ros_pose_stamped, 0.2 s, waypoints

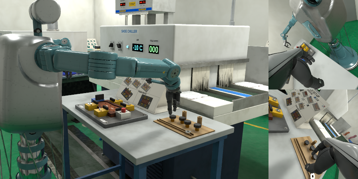R 506 -480 102, 0 1 -100, 89 46 0, 21, tips 15 22 124, 15 72 126, 6 43 74. L 315 321 153, 0 0 -100, 18 98 0, 64, tips 15 -7 124, 21 -87 126, 4 -86 125. Base. Camera -230 -1279 442, 54 81 -23, 83 -55 1
right_pose: {position: {x: 0.5063, y: -0.4803, z: 0.1017}, orientation: {x: -0.520, y: -0.854, z: -0.002, w: 0.002}}
right_gripper: {position: 0.0208}
right_thumb: {thumb_x: 0.0153, thumb_y: 0.0220, thumb_z: 0.1243}
right_index: {index_x: 0.0150, index_y: 0.0722, index_z: 0.1255}
right_middle: {middle_x: 0.0060, middle_y: 0.0434, middle_z: 0.0740}
left_pose: {position: {x: 0.3151, y: 0.3212, z: 0.1528}, orientation: {x: -0.088, y: -0.996, z: 0.001, w: 0.001}}
left_gripper: {position: 0.0644}
left_thumb: {thumb_x: 0.0150, thumb_y: -0.0069, thumb_z: 0.1244}
left_index: {index_x: 0.0211, index_y: -0.0866, index_z: 0.1257}
left_middle: {middle_x: 0.0039, middle_y: -0.0861, middle_z: 0.1252}
base: {forward: 0.0000, left: 0.0000, turn_left: 0.000}

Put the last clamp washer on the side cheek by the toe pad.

right_pose: {position: {x: 0.5268, y: -0.5264, z: 0.0924}, orientation: {x: -0.562, y: -0.827, z: 0.000, w: -0.002}}
right_gripper: {position: 0.0206}
right_thumb: {thumb_x: 0.0152, thumb_y: 0.0217, thumb_z: 0.1240}
right_index: {index_x: 0.0149, index_y: 0.0718, index_z: 0.1256}
right_middle: {middle_x: 0.0060, middle_y: 0.0436, middle_z: 0.0743}
left_pose: {position: {x: 0.3152, y: 0.3208, z: 0.1530}, orientation: {x: -0.088, y: -0.996, z: 0.001, w: 0.001}}
left_gripper: {position: 0.0646}
left_index: {index_x: 0.0212, index_y: -0.0870, index_z: 0.1258}
left_middle: {middle_x: 0.0039, middle_y: -0.0857, middle_z: 0.1253}
base: {forward: 0.0001, left: 0.0001, turn_left: 0.000}
